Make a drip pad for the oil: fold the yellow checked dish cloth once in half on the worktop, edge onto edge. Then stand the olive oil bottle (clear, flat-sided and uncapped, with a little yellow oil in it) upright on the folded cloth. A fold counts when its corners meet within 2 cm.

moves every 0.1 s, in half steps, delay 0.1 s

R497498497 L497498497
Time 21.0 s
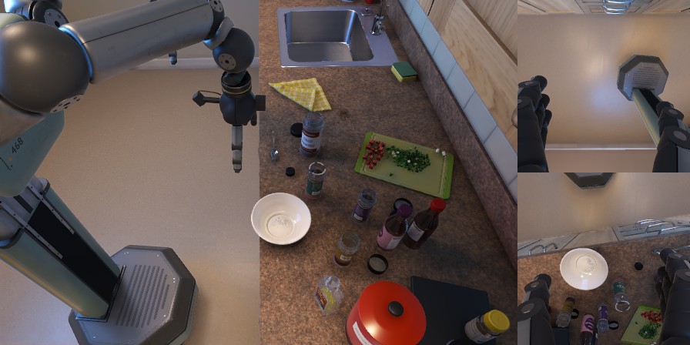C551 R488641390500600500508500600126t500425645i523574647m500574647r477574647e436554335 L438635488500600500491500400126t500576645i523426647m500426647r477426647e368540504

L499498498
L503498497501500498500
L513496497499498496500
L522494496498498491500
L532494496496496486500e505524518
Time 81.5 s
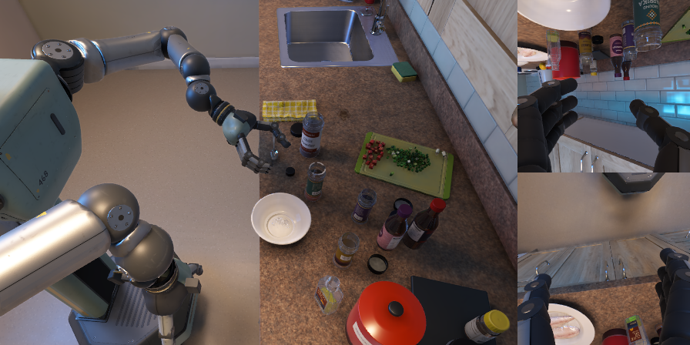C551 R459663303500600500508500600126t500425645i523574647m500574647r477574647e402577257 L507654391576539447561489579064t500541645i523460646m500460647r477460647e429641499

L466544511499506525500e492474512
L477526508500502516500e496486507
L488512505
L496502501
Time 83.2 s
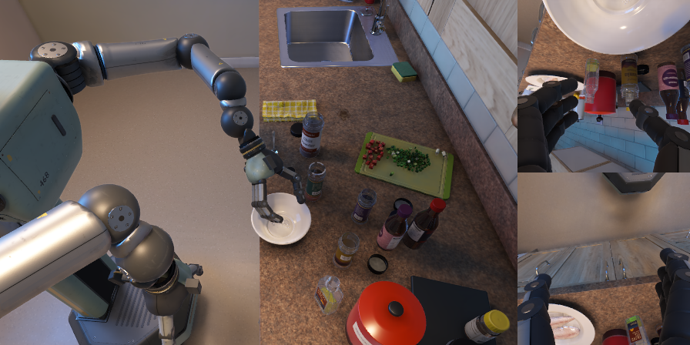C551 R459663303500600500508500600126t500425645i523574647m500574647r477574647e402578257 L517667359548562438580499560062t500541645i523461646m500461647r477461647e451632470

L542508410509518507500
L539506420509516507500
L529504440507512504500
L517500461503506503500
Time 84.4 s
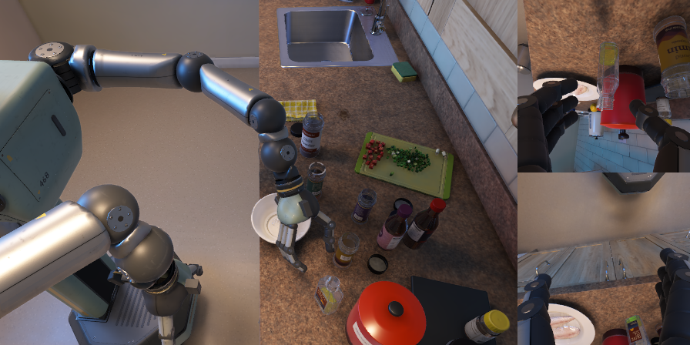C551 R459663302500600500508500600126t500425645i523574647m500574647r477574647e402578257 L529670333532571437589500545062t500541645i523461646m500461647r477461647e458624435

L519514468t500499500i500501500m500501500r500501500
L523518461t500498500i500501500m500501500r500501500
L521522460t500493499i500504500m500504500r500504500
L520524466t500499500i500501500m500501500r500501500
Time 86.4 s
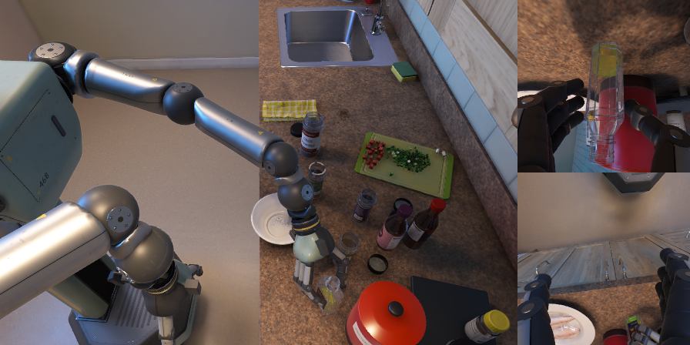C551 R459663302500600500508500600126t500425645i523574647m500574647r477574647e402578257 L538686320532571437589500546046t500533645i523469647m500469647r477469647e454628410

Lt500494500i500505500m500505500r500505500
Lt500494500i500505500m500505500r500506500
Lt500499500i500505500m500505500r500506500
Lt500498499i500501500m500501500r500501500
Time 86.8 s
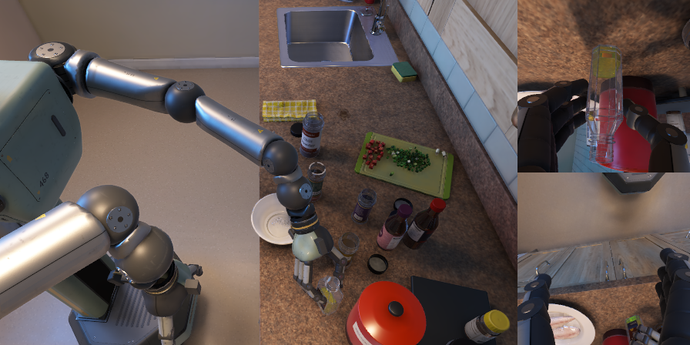C551 R459663302500600500508500600126t500425645i523574647m500574647r477574647e402578257 L537686321532571437589500546036t500528646i523474647m500474647r477474647e454629411

Lt500492498i500502499m500503499r500502499
Lt500486496i500504499m500504498r500504498
Lt500484495i500506498m500507498r500507498
Lt500486496
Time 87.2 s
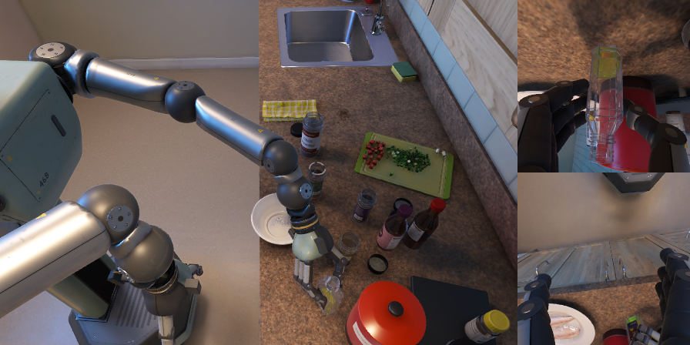C551 R459663302500600500508500600126t500425645i523574647m500574647r477574647e402578257 L537686321532571437589500546035t500527645i523474647m500474647r477474647e454629411

Li500507498m500508498r500508498
hold
hold
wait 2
L495498505
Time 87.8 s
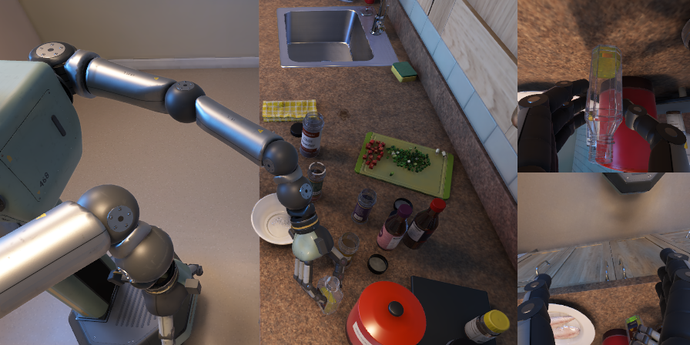C551 R459663302500600500508500600126t500425645i523574647m500574647r477574647e402578257 L537686321532571437589500546034t500526645i523475646m500474647r477475647e454629411

L494498507
hold
hold
L495498503
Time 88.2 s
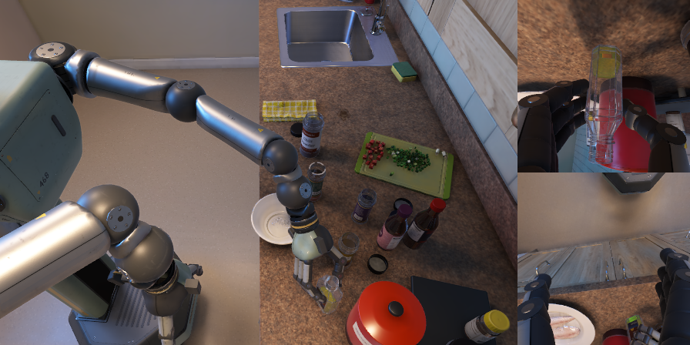C551 R459663302500600500508500600126t500425645i523574647m500574647r477574647e402578257 L537686321532571437589500546034t500526645i523475646m500475647r477475647e454629412

L495496503
L495486503
L495472503
L495458503
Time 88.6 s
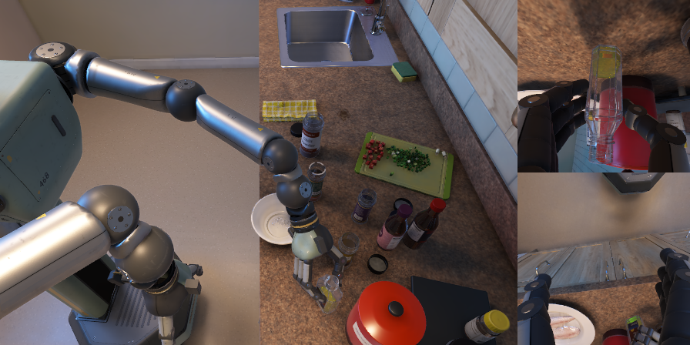C551 R459663302500600500508500600126t500425645i523574647m500574647r477574647e402578257 L537685321532571437589500546034t500526645i523475646m500475647r477475647e454628413

L493448504
L485440510
L479438515
L477436516
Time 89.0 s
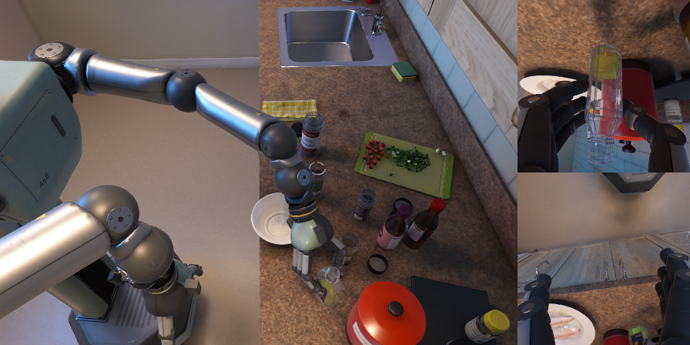C551 R459663302500600500508500600126t500425645i523574647m500574647r477574647e402578257 L535674322532571437589500546034t500526645i523475646m500475647r477475647e455624416

L475440516
L479452515
L487468511
L492484506
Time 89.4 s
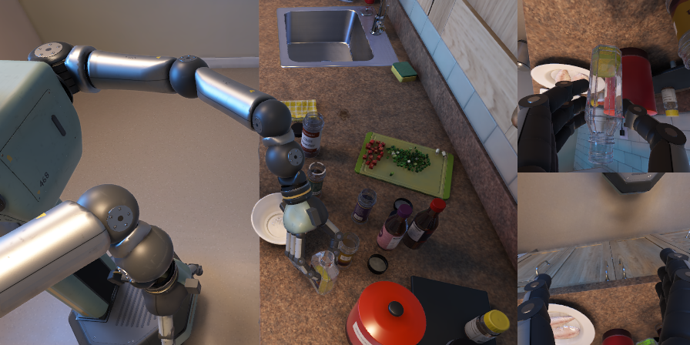C551 R459663302500600500508500600126t500425645i523574647m500574647r477574647e402578257 L531662325532571437589500546034t500526645i523475646m500475647r477475647e457619423

hold
hold
hold
hold
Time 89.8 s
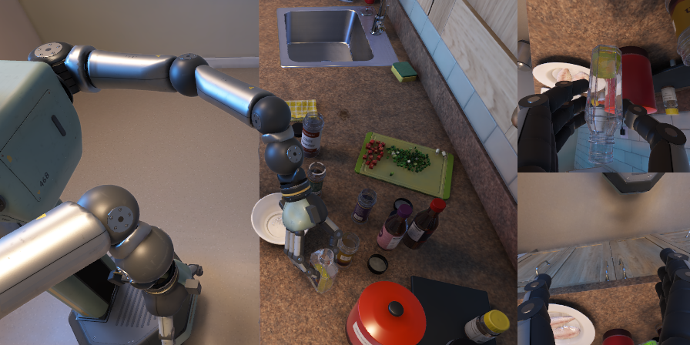C551 R459663302500600500508500600126t500425645i523574647m500574647r477574647e402578257 L531661325532571437589500546034t500526645i523475646m500475647r477475647e457618424

hold
L498498501
hold
hold
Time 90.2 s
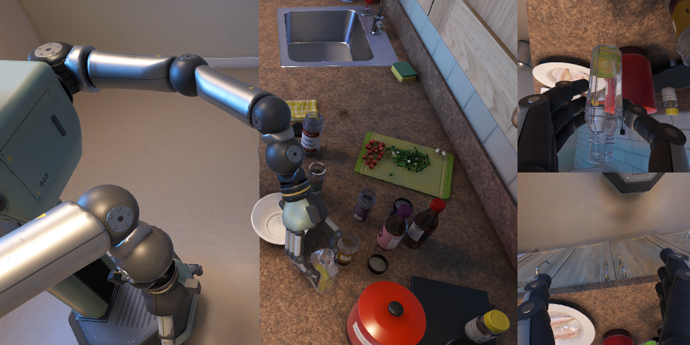C551 R459663302500600500508500600126t500425645i523574647m500574647r477574647e402578257 L531661325532571437589500546034t500526645i523475646m500475647r477475647e457618424

L497496503
hold
L492496512500498500500
L486496527500496500500
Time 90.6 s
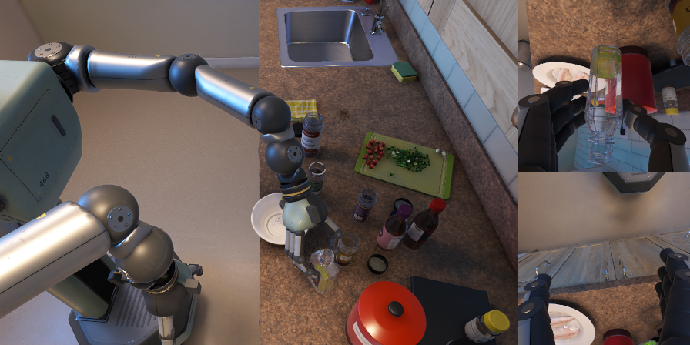C551 R459663302500600500508500600126t500425645i523574647m500574647r477574647e402578257 L531661325532571437589500546034t500526645i523475646m500475647r477475647e457618423

L480496550500492500500
L469496574500488500500e507516587
L460494591500486500500e500514604
L459494596498484499500
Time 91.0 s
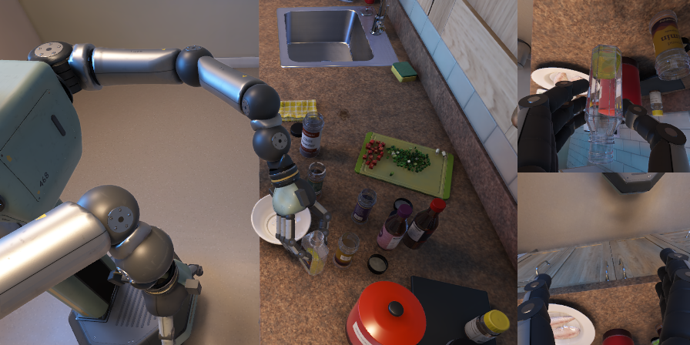C551 R459663302500600500508500600126t500425645i523574647m500574647r477574647e402577257 L527661334536571439586500551034t500526645i523475646m500475647r477475647e458621437

L458496598500484500500
L458494598500484500500
L460494599500484500500
L465498602500482500500
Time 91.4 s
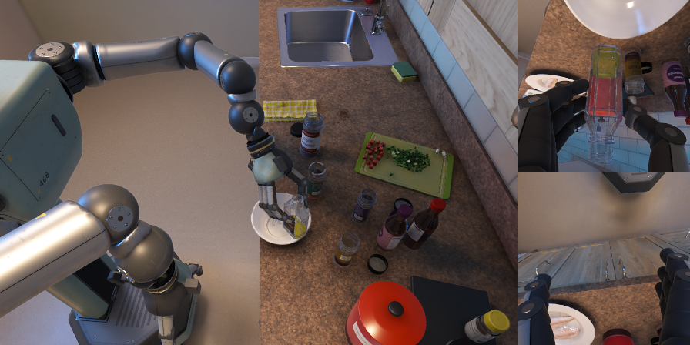C551 R459663302500600500508500600126t500425645i523574647m500574647r477574647e402578257 L517660358544570445578500562034t500526645i523475646m500475647r477475647e455624460

L473496605500480500500
L479500604499478502500
L486502604499478502500
L489504605500476500500
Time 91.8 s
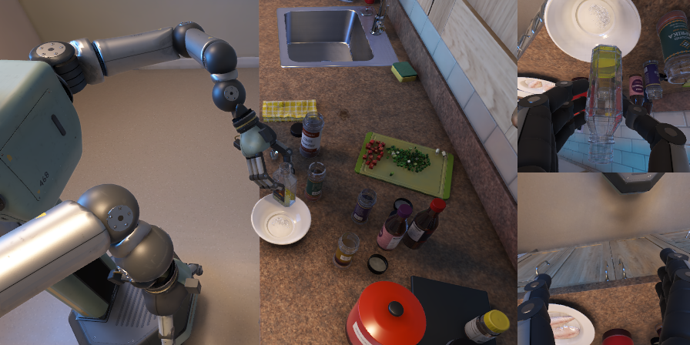C551 R459663303500600500508500600126t500425645i523574647m500574647r477574647e402578257 L512660381552570452567500574034t500526645i523475646m500475647r477475647e448626478

L494504604502476501500
L496504605500476500500e455496558
L496506603500476500500e453496557
L498506605500474500500e452496553
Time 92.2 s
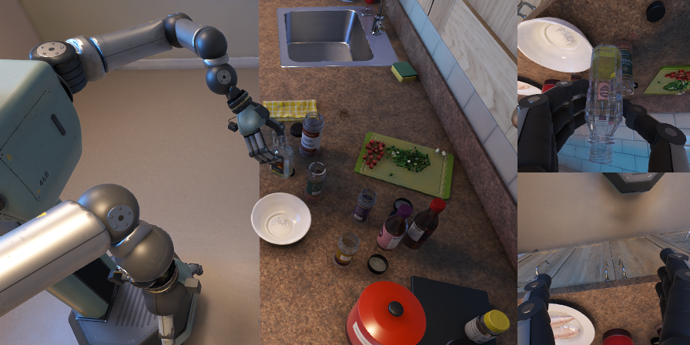C551 R459663303500600500508500600126t500425645i523574647m500574647r477574647e402577257 L511661404560571462553500585034t500526645i523475646m500475647r477475647e438627492

L498506605500474500500
L498506605502474501500
L501506602502476501500
L505508603500476500500
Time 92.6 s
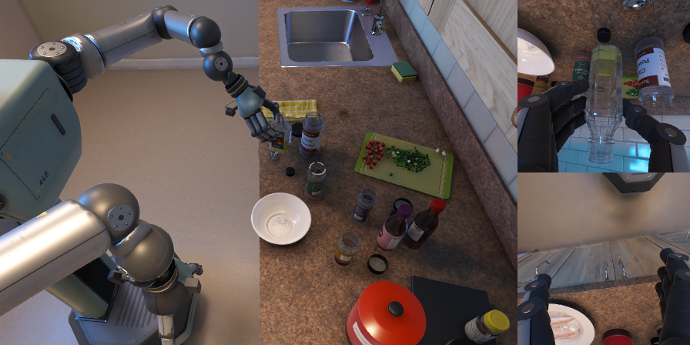C551 R459663303500600500508500600126t500425645i523574647m500574647r477574647e402577257 L511663427566571475536500593034t500526645i523475646m500475647r477475647e427626504

L509508602500476500500
L511510601500478500500
L517512602500480500500
L520514599500480500500
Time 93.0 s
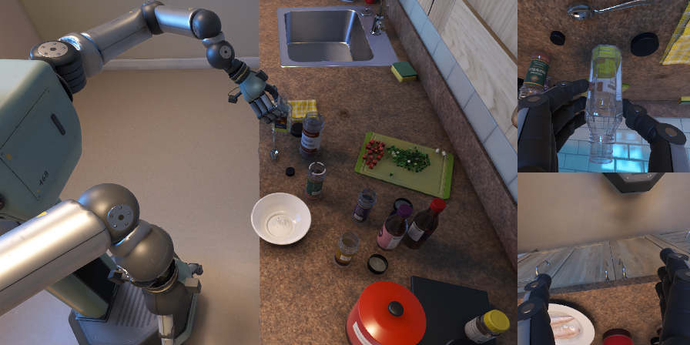C551 R459663303500600500508500600126t500425645i523574647m500574647r477574647e402577257 L514666450569571486519500598034t500526645i523475646m500475647r477475647e417626512

L525512598501480498500e470494517
L526514599502482499500
L529514597502484501500
L528516599500482500500
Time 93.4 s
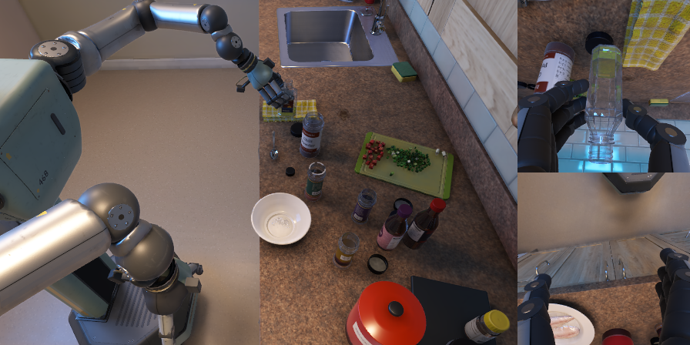C551 R459663303500600500508500600126t500425645i523574647m500574647r477574647e402577257 L520669472570571496505500600034t500526645i523475646m500475647r477475647e409625516

L526520584500484500500
L525530567500488500500
L520536541
L513534520501496498500
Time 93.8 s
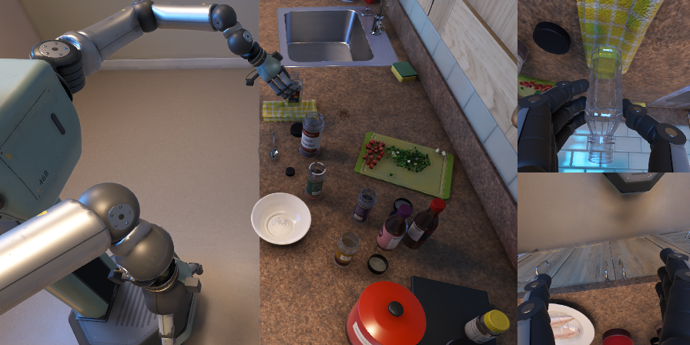C551 R459663303500600500508500600126t500425645i523574647m500574647r477574647e402577257 L526675490570571503495500600034t500526645i523475646m500475647r477475647e408627516

L507524506
hold
hold
hold
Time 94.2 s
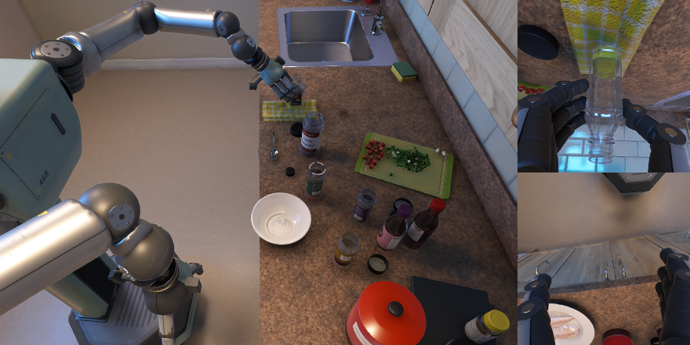C551 R459663303500600500508500600126t500425645i523574647m500574647r477574647e402577257 L528680491571571504494500600034t500526645i523475646m500475647r477475647e408628516

hold
hold
hold
L499498496
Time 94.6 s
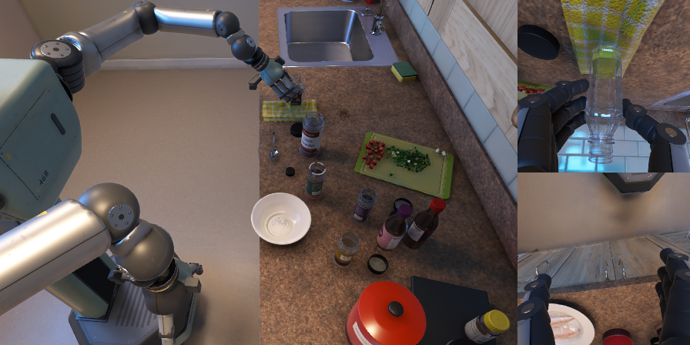C551 R459663303500600500508500600126t500425645i523574647m500574647r477574647e402577257 L528679491571571504494500600034t500526645i523475646m500475647r477475647e408628516

L500496494
hold
hold
L496510499
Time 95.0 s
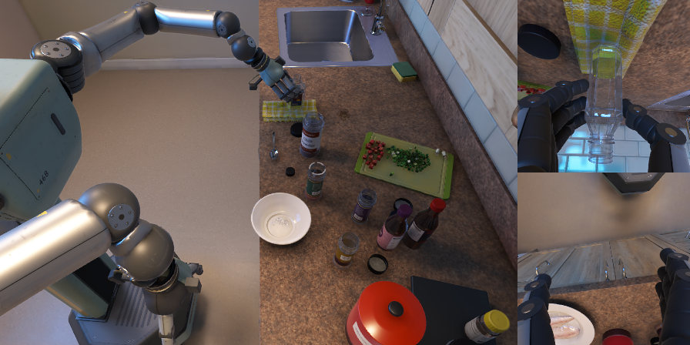C551 R459663303500600500508500600126t500425645i523574647m500574647r477574647e402577257 L528679491571571504494500600034t500526645i523475646m500475647r477475647e408628516

L496522499
L496524499
L499516498
L497512497
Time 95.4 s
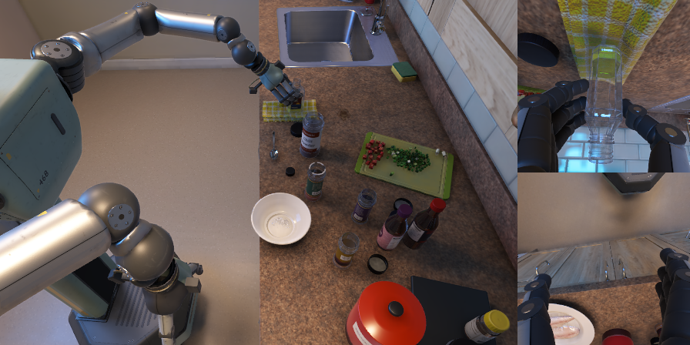C551 R459663303500600500508500600126t500425645i523574647m500574647r477574647e402577257 L528684491571571504494500600034t500526645i523475646m500475647r477475647e408629516

L496510499
hold
L498508499
hold
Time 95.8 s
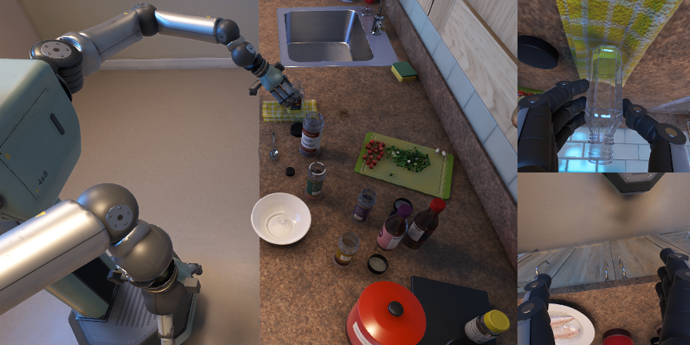C551 R459663303500600500508500600126t500425645i523574647m500574647r477574647e403577257 L528684491571570504494500600034t500526645i523475646m500475647r477475647e408630516

hold
L496502499t500490498i500505499m500506499r500506499
L496498499t500497500i500502500m500502500r500502500
Lt500501500i500499500m500499500r500499500
